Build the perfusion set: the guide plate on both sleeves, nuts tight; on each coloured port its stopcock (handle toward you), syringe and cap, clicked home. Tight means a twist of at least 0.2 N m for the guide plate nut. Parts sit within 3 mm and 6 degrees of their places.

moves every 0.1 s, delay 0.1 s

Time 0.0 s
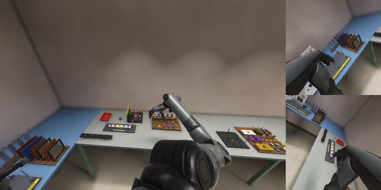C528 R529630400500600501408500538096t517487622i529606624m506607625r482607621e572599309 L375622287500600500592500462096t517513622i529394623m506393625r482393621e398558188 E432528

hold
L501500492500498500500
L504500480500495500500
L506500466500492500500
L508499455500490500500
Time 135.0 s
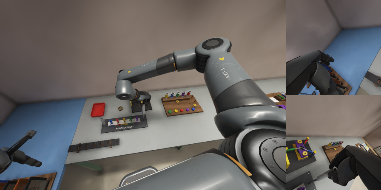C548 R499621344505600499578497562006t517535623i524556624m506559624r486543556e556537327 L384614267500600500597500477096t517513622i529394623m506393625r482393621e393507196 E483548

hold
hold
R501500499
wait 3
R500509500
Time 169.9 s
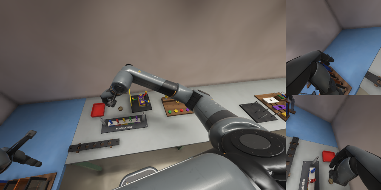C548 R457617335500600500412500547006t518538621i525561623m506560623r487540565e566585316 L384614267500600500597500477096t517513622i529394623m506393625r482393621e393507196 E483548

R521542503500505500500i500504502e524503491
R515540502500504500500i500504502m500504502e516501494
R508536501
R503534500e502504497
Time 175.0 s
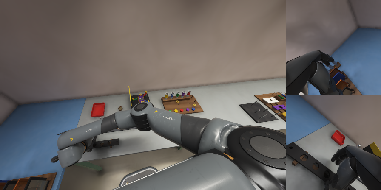C548 R418662297501600500486500599059t516509624i527585625m506585625r487540567e502583298 L349597260500600500600500497096t517513622i529394623m506393625r482393621e402502189 E483548

L461481492500493501500
L470486493500495501500
L479490495500496500500
L489494498
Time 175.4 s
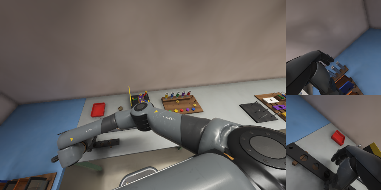C548 R418662297500600500486500599059t516509624i527585625m506585625r487540567e502583298 L336591257500600500600500505096t517513622i529394623m506393625r482393621e401502189 E483548

hold
hold
hold
hold
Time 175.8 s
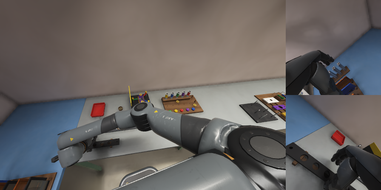C548 R418662297500600500486500599059t516509624i527585625m506585625r487540567e502583298 L334590257500600500600500506096t517513622i529394623m506393625r482393621e401503189 E483548

hold
R500499500 L500503500
Re502505502 L500506500e500507499
Re502509505 L501510500e500512499
Re502510506 L501513500e501515499
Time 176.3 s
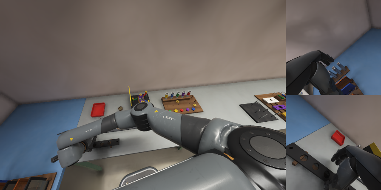C548 R418660297501600500486500599059t516509624i527585625m506585625r487540567e502584299 L334591257500600500600500506096t517513622i529394623m506393625r482393621e400504189 E483548

Re501510507 L500516500e500516500
Re501511507 L500518500e500518500
Re501511507 L500518500e500519500
Re501511506 L500518500e500519500
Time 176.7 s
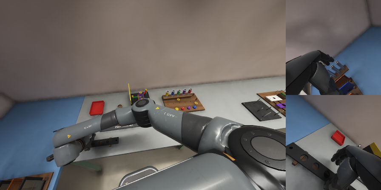C548 R418653297500600500486500599059t516509624i527585625m506585625r487540567e503581302 L334591257500600500600500506096t517513622i529394623m506393625r482393621e401504189 E483548

R500500500e501510505 L500517500e500517500
Re500509504 L501514500e500515500
Re500507503 L501511500e500512500
L500507500e500508500
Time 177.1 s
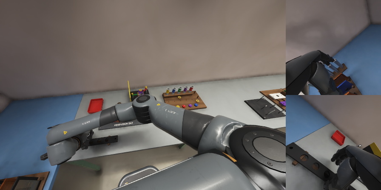C548 R418646297500600500486500599059t516509624i527585625m506585625r487540567e503577304 L334591257500600500600500506096t517513622i529394623m506393625r482393621e401504189 E483548

hold
R500501500
hold
hold
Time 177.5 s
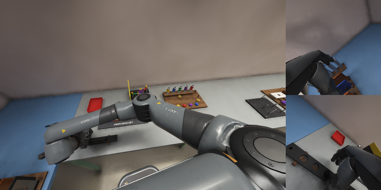C548 R418644297500600500486500599059t516509624i527585625m506585625r487540567e503577304 L334590257500600500600500506096t517513622i529394623m506393625r482393621e401503189 E483548

hold
R501505499
R501509499500500501500e499498500 L501500500
R501507500e497495500
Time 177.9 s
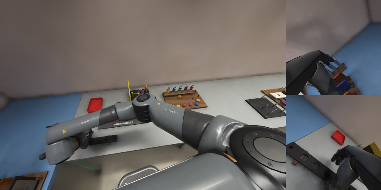C548 R418646296500600500486500599059t516509624i527585625m506585625r487540567e503577304 L334591257500600500600500506096t517513622i529394623m506393625r482393621e401503189 E483548

Re497494501
R500502500
R500503500
R501508500
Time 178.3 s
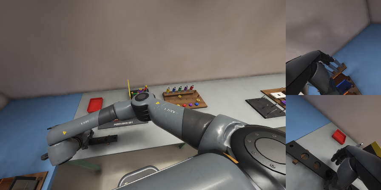C548 R418648296500600500486500599059t516509624i527585625m506585625r487540567e502575304 L334591257500600500600500506096t517513622i529394623m506393625r482393621e401503189 E483548

R501513500
R500515500
R500514500
R500509500
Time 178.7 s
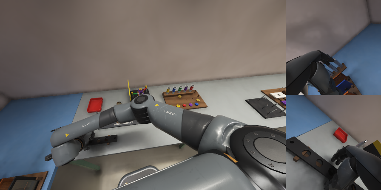C548 R418653297500600500486500599059t516509624i527585625m506585625r487540567e502578302 L334591257500600500600500506096t517513622i529394623m506393625r482393621e401503189 E483548

hold
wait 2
Rt500504500i500496500m500495500
hold
Rm500495500
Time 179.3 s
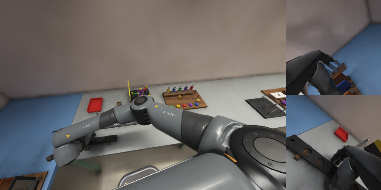C548 R418654296500600500486500599055t516511624i527583625m506582625r487540567e502578302 L334591257500600500600500506096t517513622i529394623m506393625r482393621e401503189 E483548

Rt500503500i500495500m500494500
Rt500503500m500494500
Rt500504500i500495500m500494500
Rt500504500i499494500m500494500
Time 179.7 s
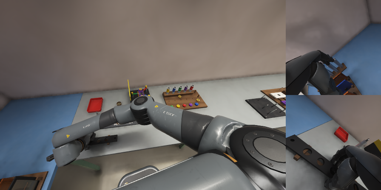C548 R418654297500600500486500599047t516514624i526578625m506576625r487540567e502578302 L334591257500600500600500506096t517513622i529394623m506393625r482393621e401503189 E483548

Rt500504500i499494500m500494500
Rt500505500i499494500m500494500
Rt500500499i499493499m500499499
Ri500496499
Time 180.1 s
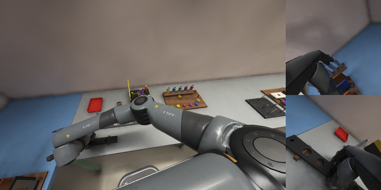C548 R418654297500600500486500599037t517517624i526571625m506570625r487540567e502578302 L334591257500600500600500506096t517513622i529394623m506393625r482393621e401503189 E483548

Rt501510498i500496499m500495498r500500499
Rt502519497i500494499m500491498r500500497
Rt502524496i499491498m500490497
R501493500t502522496m500490497r500500497
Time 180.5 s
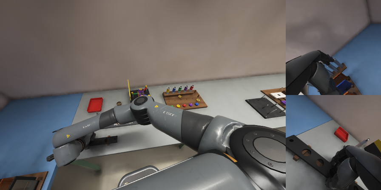C548 R418654297500600500486500599035t517518623i526570625m506569625r487540565e502578302 L334591257500600500600500506096t517513622i529394623m506393625r482393621e401503189 E483548

R501482501r500500497
R503469503i499490497m500489496r500500497
R506457505r500500497e504473517
R512449511e507459523
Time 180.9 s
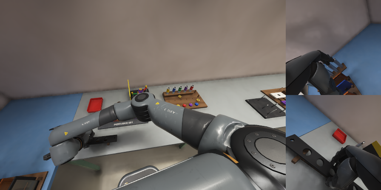C548 R419647297499600500486500599034t517518624i526570625m506569625r487540562e503574305 L334591257500600500600500506096t517513622i529394623m506393625r482393621e401503189 E483548

R519446518i499490498r500500497e515455527
R527449525500501499500e526463528
R533456531e537473528
R540467537r500501499
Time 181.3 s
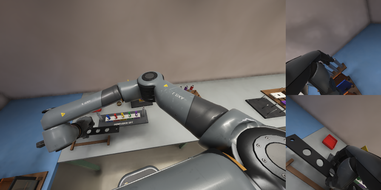C548 R428623306499600500486500599034t517518624i526569625m506569624r487540558e514555319 L334591257500600500600500506096t517513622i529394623m506393625r482393621e401503189 E483548

R545480541
R547492542
R547500542r500501499
R544505539e553500509
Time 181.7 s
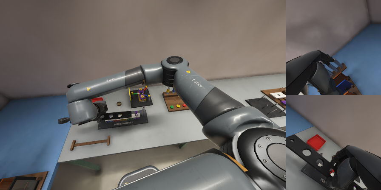C548 R447616323499600501486499599034t517518624i526569625m506569624r487541557e537549327 L334591257500600500600500506096t517513622i529394623m506393625r482393621e401503189 E483548

R538508534499500500500e545501504
R529510526e533500501
R519510517500501499500
R510508509
